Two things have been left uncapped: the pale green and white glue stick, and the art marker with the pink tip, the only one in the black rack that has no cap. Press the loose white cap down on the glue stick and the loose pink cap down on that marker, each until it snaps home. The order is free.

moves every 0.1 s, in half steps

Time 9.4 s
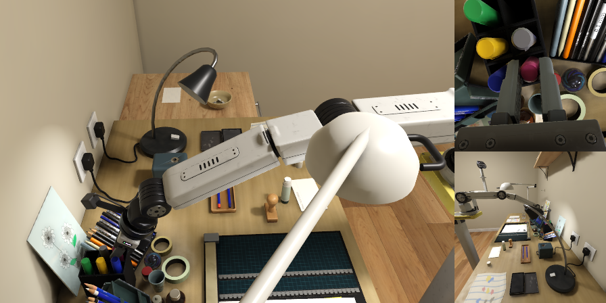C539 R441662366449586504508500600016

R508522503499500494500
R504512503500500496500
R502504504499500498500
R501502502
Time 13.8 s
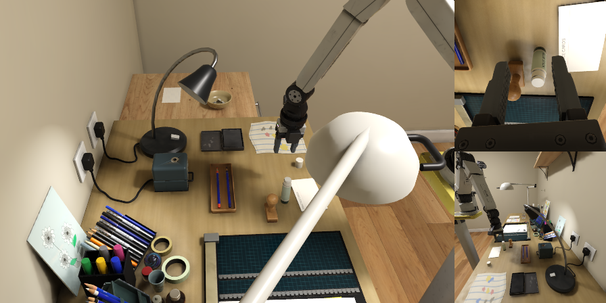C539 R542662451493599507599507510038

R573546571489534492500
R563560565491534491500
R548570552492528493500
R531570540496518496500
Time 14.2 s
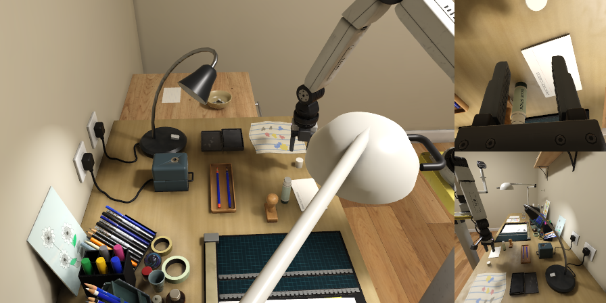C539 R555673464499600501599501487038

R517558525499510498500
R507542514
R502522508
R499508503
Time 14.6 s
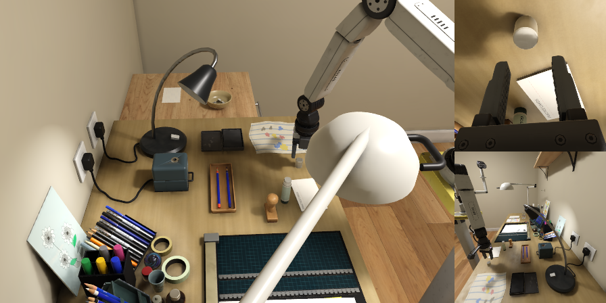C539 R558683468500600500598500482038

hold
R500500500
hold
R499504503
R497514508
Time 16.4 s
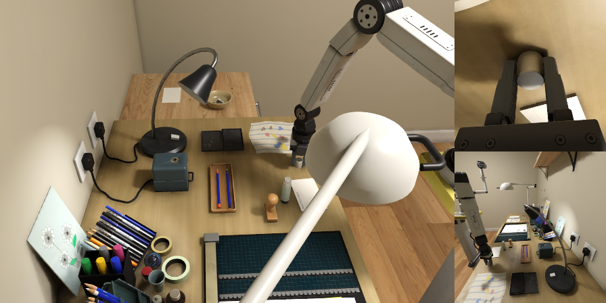C539 R557692472500600500598500482023

R499478498
R500458496498500501500
R496438488496500500500
R492424479492500502500
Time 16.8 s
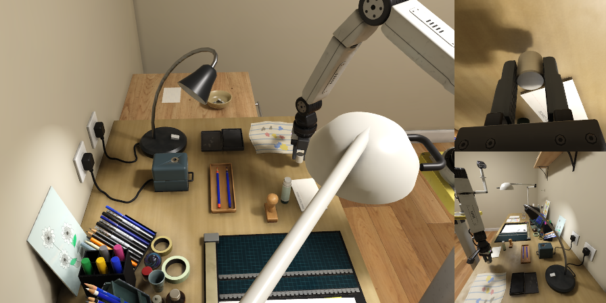C539 R557684471500600499598500482023

R483418461487500502500
R477424444486500503500
R471438427483498502500
R467456416483498502500
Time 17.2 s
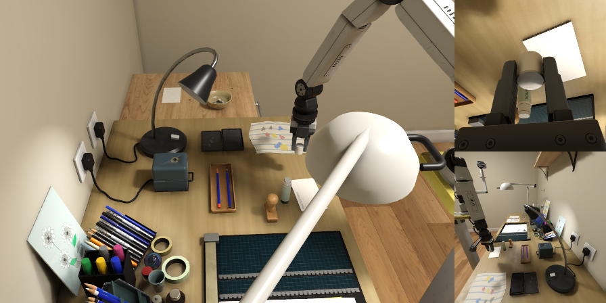C539 R553669461498599490599500483023

R464474409484500504500
R464486409484500504500
R466494418486500503500
R472500434487500502500
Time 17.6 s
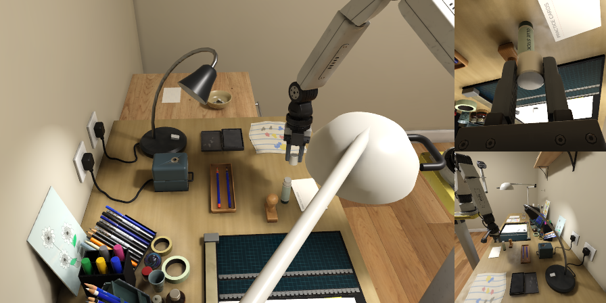C539 R545665442496598479599500483023

R480502452492500502500
R487502469494500501500
R493500486
hold
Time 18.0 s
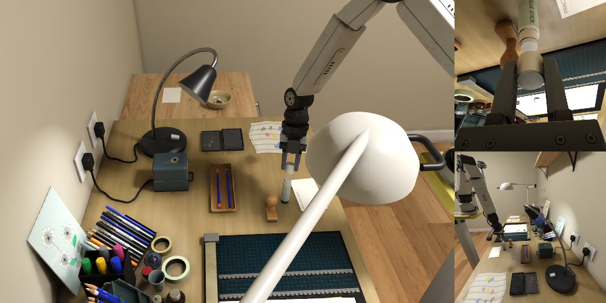C539 R542665435496597474599500483023

hold
hold
R501502502
R498506501
R498510501
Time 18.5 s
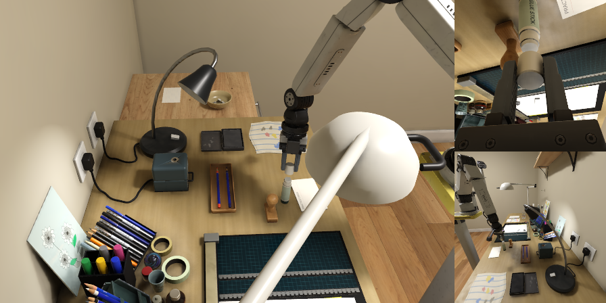C539 R542666435496597474599500483023

R497512499
R500512500
R500510500
R500510500
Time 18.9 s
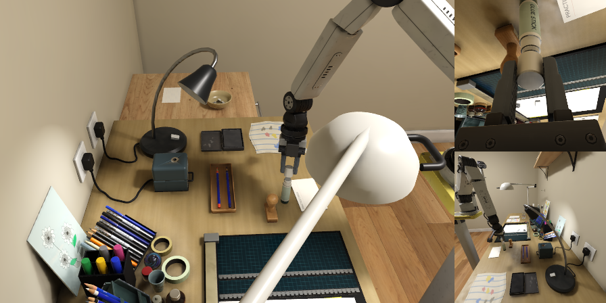C539 R542668435496597474599500483023

R498512501
R500510500
R500508500
R499504498
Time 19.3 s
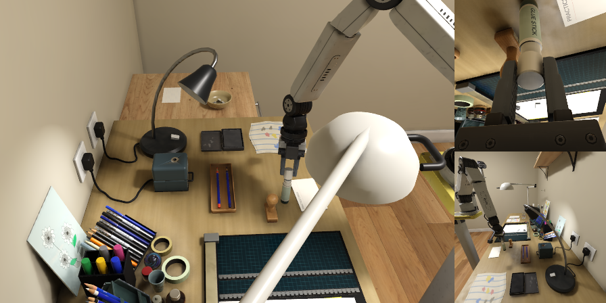C539 R542670435496597474599500483023

R498502496
R499502494502500499500
R499502494504500500500
R498502496511500499500
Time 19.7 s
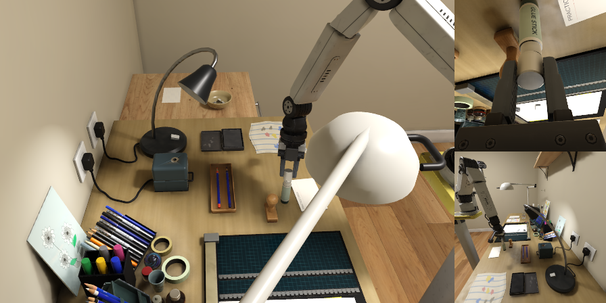C539 R542671434496597476599500483023

R499504498519500497500
R501506497524500495500
R500500500494500501500
hold
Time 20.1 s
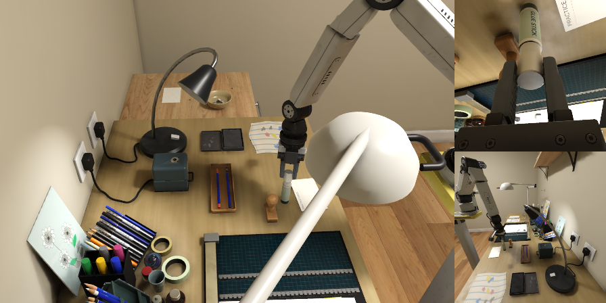C539 R542671434497598480599500483023

hold
hold
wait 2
R500492500
R500484500
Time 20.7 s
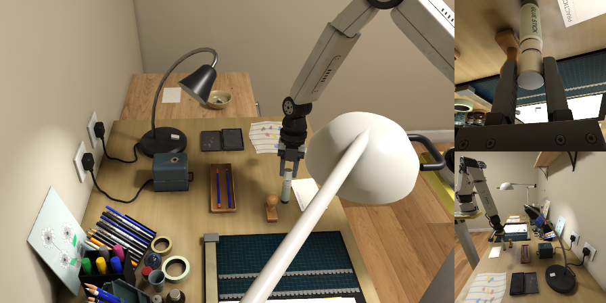C539 R542670434496598479599500483023

R501478502498500501500
R500474504496500502500
R501480506494500501500
R500490509494500501500
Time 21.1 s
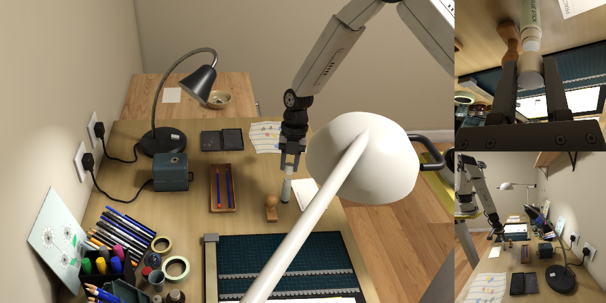C539 R542665435496597476599500483023

R501496506
hold
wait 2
R500502500
R500506500
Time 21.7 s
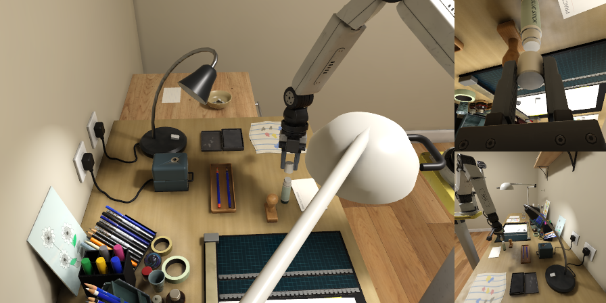C539 R542665436495597475599500483023

R499510498
R499512498
R501512497
R502512499
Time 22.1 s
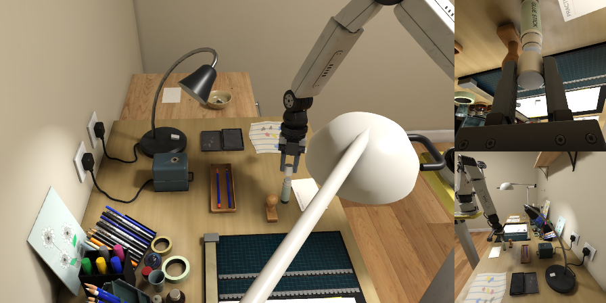C539 R542667435495597475599500483023

R500510500
R500510500
R500510500
R500510500
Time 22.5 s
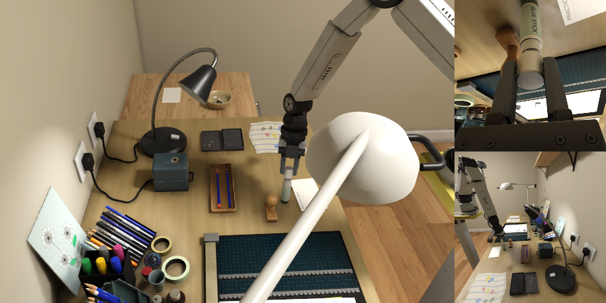C539 R542669435495597475599500483023

R499506498
R500502496
R499502494
R499502494502500499500
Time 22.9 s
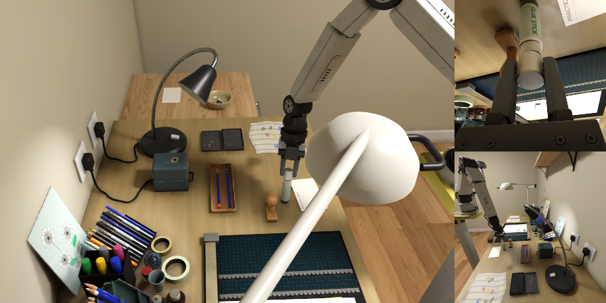C539 R542670435495597475599500483023

R498502496508500498500
R499502498516500496500
R501504497524500495500
R502506499529500495500
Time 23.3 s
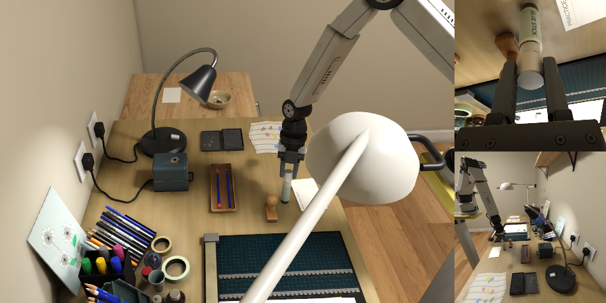C539 R542671434498599485599500483023

R500506500527500496500
R498506501519500497500
R498508501511500499500
R500510500
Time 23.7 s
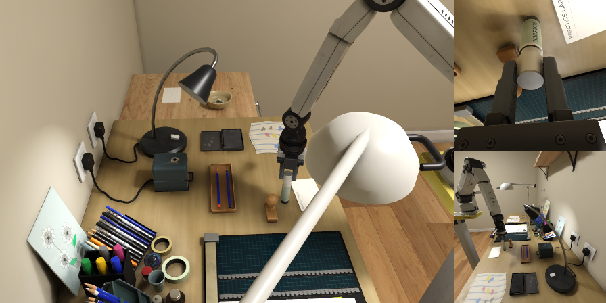C539 R542672434500600499599500483023

R500510500
R500508500
R500506500
hold
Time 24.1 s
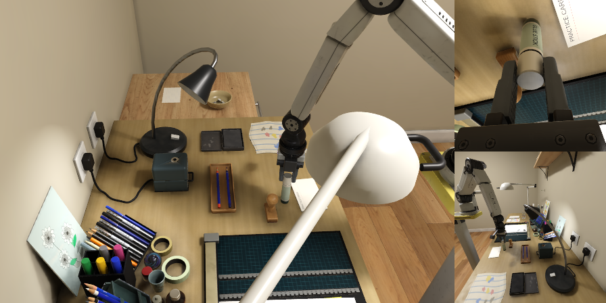C539 R542674434500600500599500483023

hold
hold
R502502499
R504506498
R504508498
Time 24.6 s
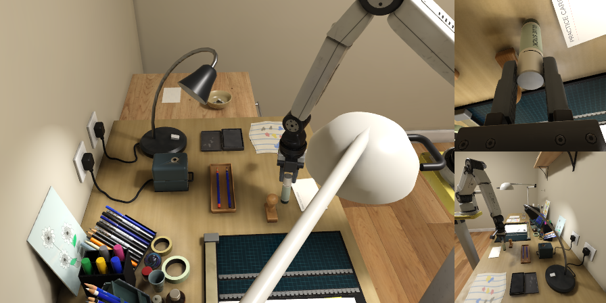C539 R542674434500600500599500483023

R504510498501500497500
R505514497
R505516497
R505516497499500498500
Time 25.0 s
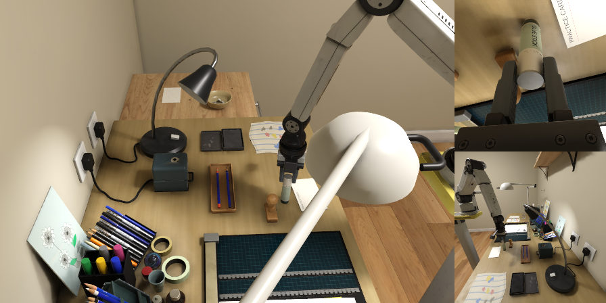C539 R542675434500600500599500483023

hold
R504510500
R503506501
R501502502500500500500
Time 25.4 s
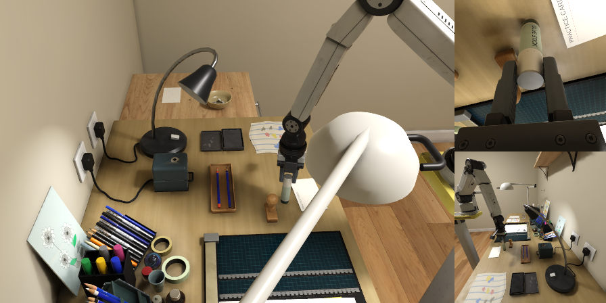C539 R542675434500600500599500483023

R499498503
hold
R498498501
hold
hold
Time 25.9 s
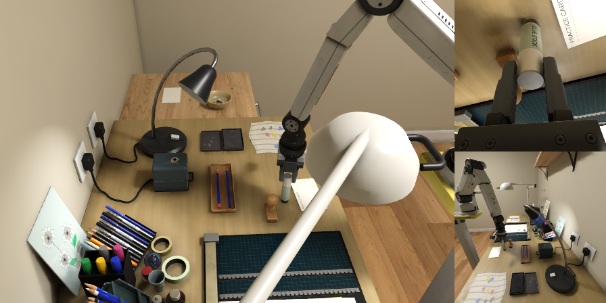C539 R542674434500600500599500483023

R500500500500500500515
hold
hold
hold
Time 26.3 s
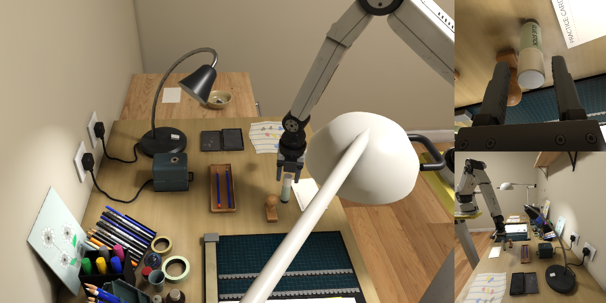C539 R542674434500600500599500483038

R500488500
R500470500
R499446494
R497426486
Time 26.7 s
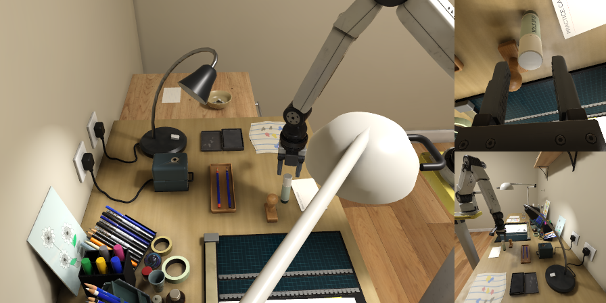C539 R542667433500600500599500483038

R497420475
R493430463
R493448459
R494468465
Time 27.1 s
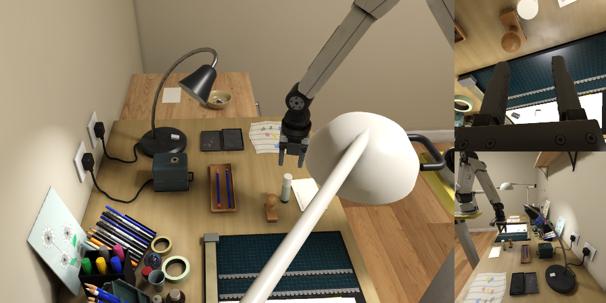C539 R540653426500600500599500483038

R496482478
hold
hold
hold
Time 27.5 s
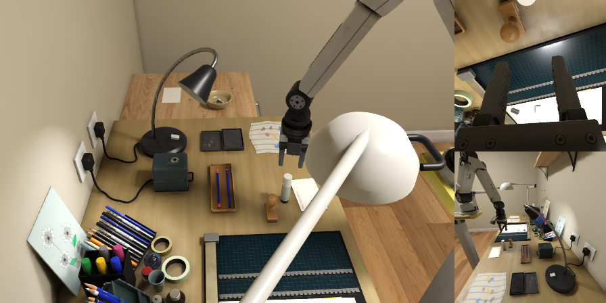C539 R540652424500600500599500483038

hold
R500500500
hold
hold
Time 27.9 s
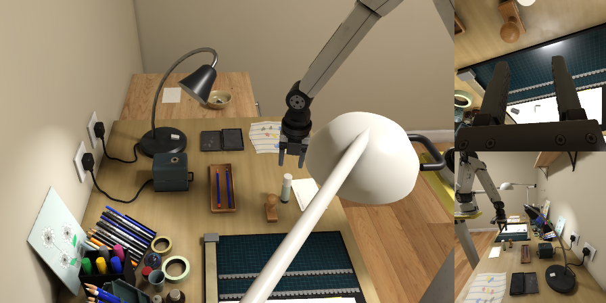C539 R540652424500600500599500483038

hold
hold
hold
hold
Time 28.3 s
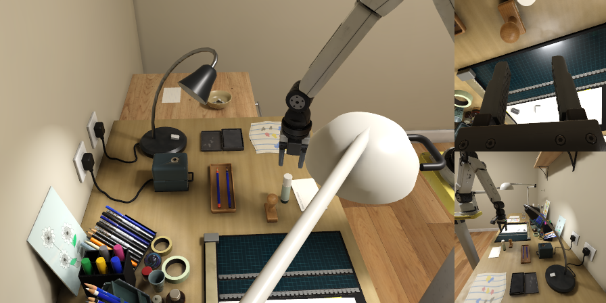C539 R540652424500600500599500483038

done
